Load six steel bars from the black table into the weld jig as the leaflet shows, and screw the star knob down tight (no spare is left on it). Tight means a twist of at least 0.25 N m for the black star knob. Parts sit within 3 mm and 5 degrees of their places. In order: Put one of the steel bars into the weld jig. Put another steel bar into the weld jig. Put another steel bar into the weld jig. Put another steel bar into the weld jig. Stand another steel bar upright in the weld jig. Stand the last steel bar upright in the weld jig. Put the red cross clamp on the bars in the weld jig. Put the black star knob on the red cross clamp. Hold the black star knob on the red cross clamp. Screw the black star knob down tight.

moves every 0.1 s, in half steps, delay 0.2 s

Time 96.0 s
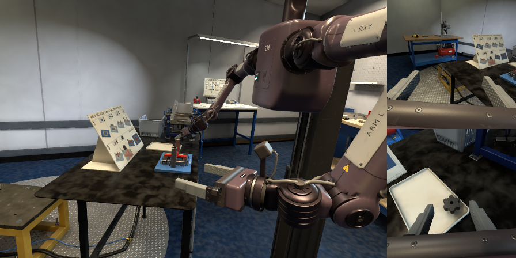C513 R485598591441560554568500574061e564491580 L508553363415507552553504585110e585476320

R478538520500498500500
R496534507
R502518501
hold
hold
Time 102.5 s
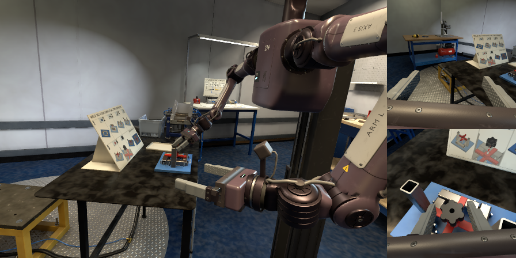C513 R484594524431561462452500587054e565490580 L507553363415507552553504585110e585476320

R504508499526480461500
R506508501529476458500
R507508503532474460500
R507506504534472461500
R507506504534470463500
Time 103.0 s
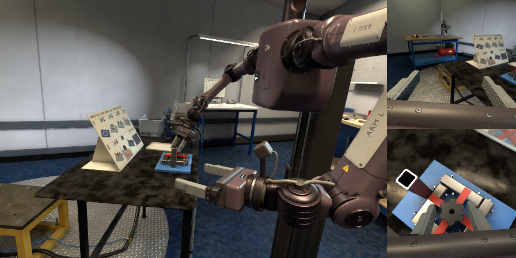C513 R484596524462587469437500577054e561488580 L507553363415507552553504585110e585476320

R507504503535464467500
R507502503537458473500
R505500503530446481500
R502500501520434489500
R504500501511432495500e469494481
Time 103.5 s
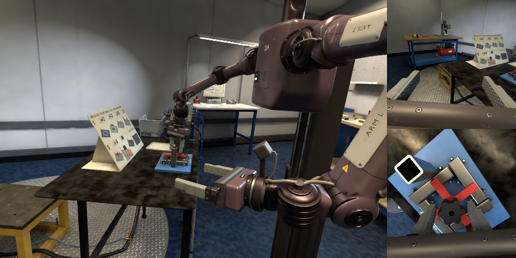C513 R485597525496600494414500551054e542493571 L507553363415507552553504585110e585476320

R504500501504438499500
R502500501500458500500
hold
hold
R500500502500500500460
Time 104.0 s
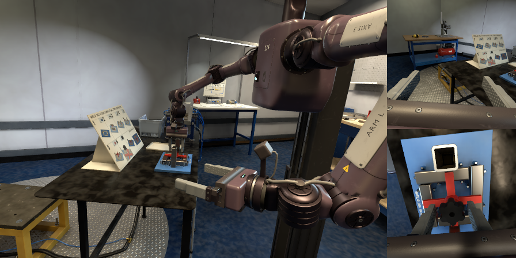C513 R486597525500600500400500502054e535493567 L507553363415507552553504585110e585476320

R502500501500500500460
R502498501500500500460
hold
R502500500500500500460
hold
